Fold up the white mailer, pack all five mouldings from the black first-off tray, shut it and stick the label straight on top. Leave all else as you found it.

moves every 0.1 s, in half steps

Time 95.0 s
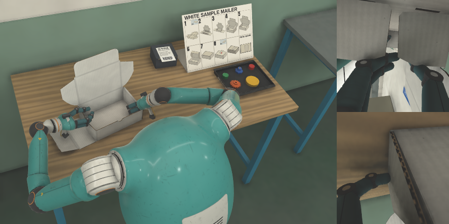C548 R489828542446577535428480433007t500488627i512512629m488512631e595788528 L444810513578521560438505579021t500538652i512504640m488496645e417804406

R504526501t500503500i500499500m500498499e525522476
Rt500500501i500500501m500499500e525528472
R504528501t500498500i500502500m500502500
Rt500498500i500503500m500503500e525526472
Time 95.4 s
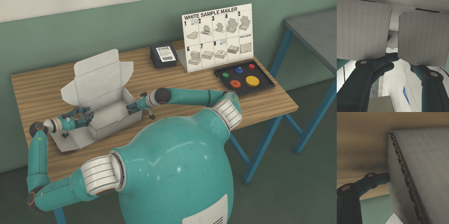C548 R489828542446576535429480433009t500486628i512513629m488512631e595790527 L444810513578521559438505579021t500538652i512504640m488496645e417805406

hold
hold
hold
R507518505500498502500
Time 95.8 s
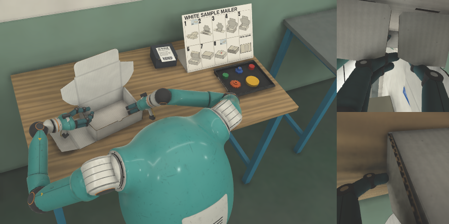C548 R489828542445576535429479432013t500485628i512515629m488515631e595792525 L444810513578521559438505579021t500538652i512504640m488496645e417805406

R505512503494498499500
R503502503489496496500
R503494503485496495500t500501499
R501490504482496494500
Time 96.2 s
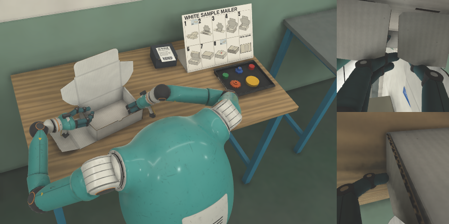C548 R489827541448581528429477434013t500485628i512515629m488515631e594790528 L444810513578521559439505579021t500538652i512504640m488496645e417805406

R500494502484498491500m500501500
Rt500499501i500500501
R500502500496498499500t500498502
hold
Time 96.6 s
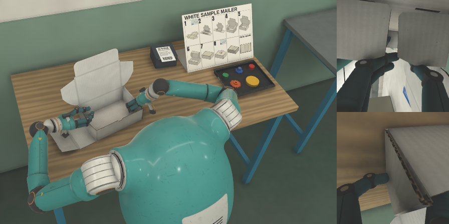C548 R489826541450584521429474434014t500485628i512515630m488516631e592787530 L444810513578521559439505579022t500538652i512504640m488496645e417805406

hold
Ri500500501
hold
R498506500
R498508500
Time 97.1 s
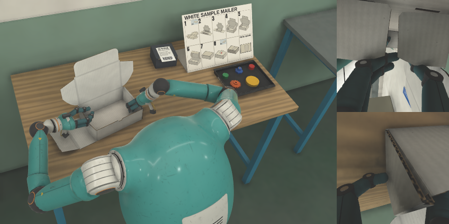C548 R489826541450584521429474434015t500484629i512516631m488516631e592787530 L444810513578521559438505579022t500538652i512504640m488496645e417805406

hold
R500504500
hold
hold
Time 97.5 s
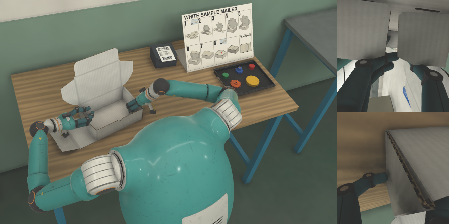C548 R489827541450584521429474434015t500484629i512516631m488516631e593788529 L444810513578521559438505579022t500538652i512504640m488496645e417805406

R492500512505498505500
R484498522510496510500e506498499
R481498527511494514500e508498498
R483496524511494514500
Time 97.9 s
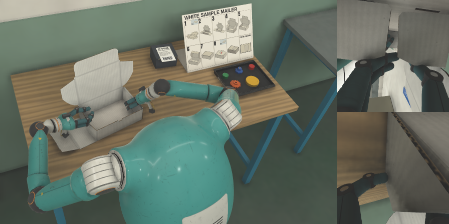C548 R486826545443579524434474430015t500484629i512516631m488516631e594787529 L444810513578521559438505579022t500538652i512504640m488496645e417805406

R489502517508498508500
R495506507
R497512503505500503500t500499500
R496516501508500507500i500501499
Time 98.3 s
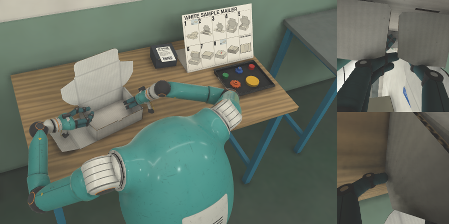C548 R485826547440575528435474428015t500483629i512516631m488516631e594789528 L444810513578521560438505579022t500538652i512504640m488496645e417805406

R498522500508500507500
R500526502510500506500
R501526504
hold
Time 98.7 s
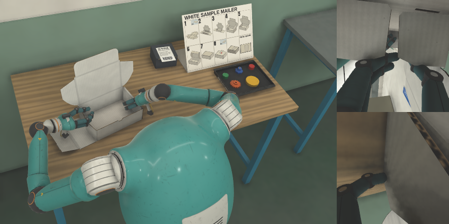C548 R484827547439573531435476428018t500481629i512516630m488516631e595791526 L444810513578520560438505579021t500538652i512504640m488496645e417805406

Rt500502501i500501501
hold
Rt500503500
R505524505
R506526507504496507500t500503499
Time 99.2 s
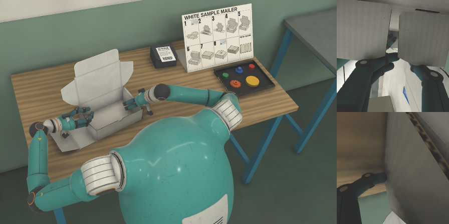C548 R484827547439573532434476428017t500482630i512516631m488516631e594791526 L444810513578521559438505579021t500538652i512505640m488496645e417805406

R508530507
R508532508506496507500t500504499
Ri500499500
hold
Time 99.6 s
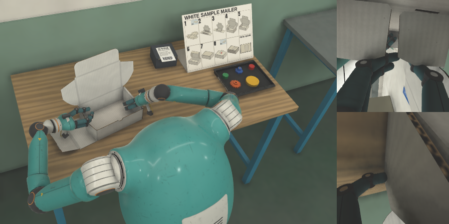C548 R484827547439573533434477428016t500482630i512516631m488516631e594792526 L444810513578521559438505579021t500538652i512505640m488496645e417805406

Rt500504499
hold
R508530507502496508500t500500499i500505500m500504499
R507522505499496504500t500490501i500515500m500512500
R507514505494494501500t500487501i500517500
R507504505494496501500i500515499e513484505
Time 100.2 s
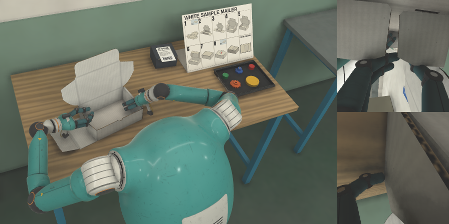C548 R485827546441575530434476429033t500475631i512526631m488524631e594791527 L444810513578521559439505579021t500538652i512505640m488496645e417805406

R506496507494498501500t500495500i500510499
R505492505489498494500
R504490501483498487500t500501499i500502500
R501488496482498485500t500501499i500497500
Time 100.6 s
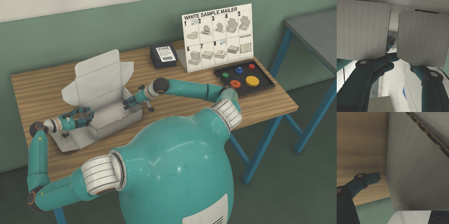C548 R486825547446581523432474431044t500470630i512535630m488528631e592786530 L444810513578521559438505579021t500538652i512504640m488496645e417805406

R503492493484500485500i500494500
R503494495484502485500i500494501
R501494496487502487500
R500498498492500492500i500497500
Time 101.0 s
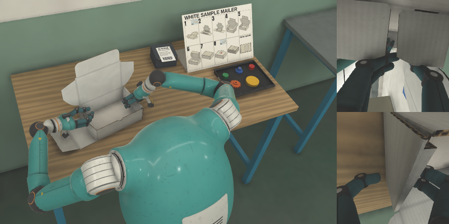C548 R487823545455588514429474435040t500471629i512530631m488528631e587783534 L444810513578521559438505579021t500538652i512504640m488496645e417805406

R500502500
Ri500499500
hold
R500500500497500497500t500496501i500504501m500505500 L500520498t500510496i500486499m500484501
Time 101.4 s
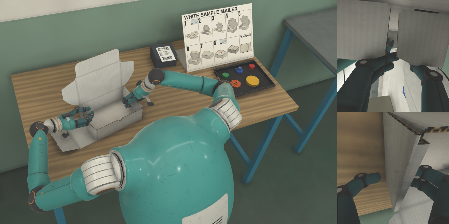C548 R487823545456589513428474435040t500471630i512528631m488528631e587782534 L444810513578521559438505579021t500538652i512505640m488495645e417805406

R505488493492502490500t500492506i500513512m500513511 L502510500t500505490i500467491m500472486
R508468488488502482500t500486514i500516516m500516515 L502498500t500503490m500475486
R504440491487500478500t500487514 L504482499t500497488m500485488
R499426494489498480500i500506506m500506506 L502468500497498497500t500493487m500496496
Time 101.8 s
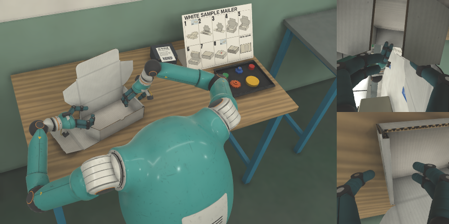C548 R488813543468595506425479438071t500456644i512545646m488545645e581777538 L444807513578521559438507578050t500539640i512474631m488471631e416804406

R494446493497486488500 L492470493487490499500t500490488i500496499
R494478491503474495500 L484482485478482501500t500492493m500501499
R493492489505468497500 L483486479474478502500t500496502i500505498m500506498
R492492492505466497500t500499500 L483488477472478502500t500493502i500509496m500510496
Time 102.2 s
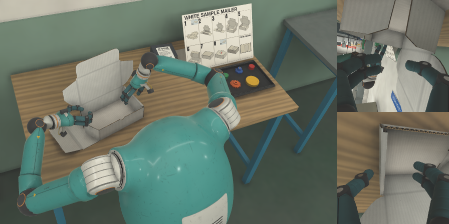C548 R487807541472596502438484424074t500455645i512546647m488546647e576772540 L441802510569532565428518567039t500530633i512474630m488474630e410799400

R492490492506464499500 L481488480471478500500t500501500i500499500m500499500
R492492490506466499500 L482488482471478500500t500500496m500496501
R493490489506466499500 L482488482472480502500
R494490491506466499500 L479488480472480502500e474460483
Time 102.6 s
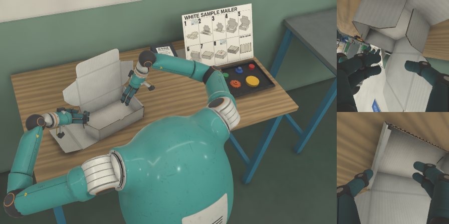C548 R485804539472596500460488409075t500454646i512546647m488546647e574769541 L436800506558547567418530550039t500529630i512473630m488473630e403789393

R492492492507466496500 L480496482472478502500
R490494490507466496500 L480504484471478500500
R488498492506466499500 L480506484471478500500
R489506494506466499500 L480510482472480502500
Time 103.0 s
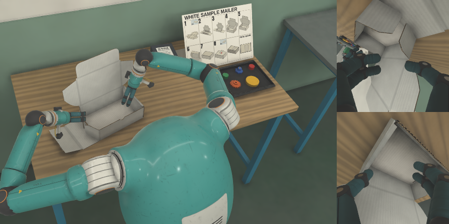C548 R483803537475597498485494401075t500454646i512546647m488546647e570767542 L432800502546561564411537528040t500529629i512472630m488472630e399781391

R486510493506466499500 L480512482472480502500
R486508493506466499500 L478512484472478502500
R486508493506466499500 L478510484472478502500
R486508493506466499500 L480512486472480502500
